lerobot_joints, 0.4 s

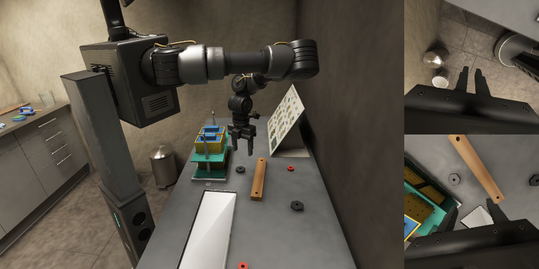R joints 87 46 -121 136 -67 -25 -9, 328 -295 968, 0 1 -100, 7 -100 -1, 66. L joints 114 52 -124 100 -73 12 -94, 506 430 1117, 0 0 -100, -76 -65 0, 16. Torso joints 887. Base. Camera -334 -848 1486, 57 69 -44, 73 -68 -13
{"right_j1.pos": 86.8, "right_j2.pos": 45.9, "right_j3.pos": -120.6, "right_j4.pos": 135.6, "right_j5.pos": -66.9, "right_j6.pos": -24.5, "right_j7.pos": -8.7, "right_grip.pos": 60, "left_j1.pos": 114.3, "left_j2.pos": 52.3, "left_j3.pos": -124.2, "left_j4.pos": 99.8, "left_j5.pos": -73.3, "left_j6.pos": 12.0, "left_j7.pos": -94.3, "left_grip.pos": 15, "t1.pos": 887.4, "forward.pos": 0.0, "left.pos": 0.0, "turn_left.pos": 0.0}

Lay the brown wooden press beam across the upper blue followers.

{"right_j1.pos": 79.6, "right_j2.pos": 56.4, "right_j3.pos": -122.7, "right_j4.pos": 124.0, "right_j5.pos": -56.4, "right_j6.pos": -26.9, "right_j7.pos": -55.7, "right_grip.pos": 59, "left_j1.pos": 114.3, "left_j2.pos": 52.3, "left_j3.pos": -124.2, "left_j4.pos": 99.7, "left_j5.pos": -73.2, "left_j6.pos": 12.0, "left_j7.pos": -94.4, "left_grip.pos": 15, "t1.pos": 887.6, "forward.pos": 0.1, "left.pos": 0.0, "turn_left.pos": 0.0}
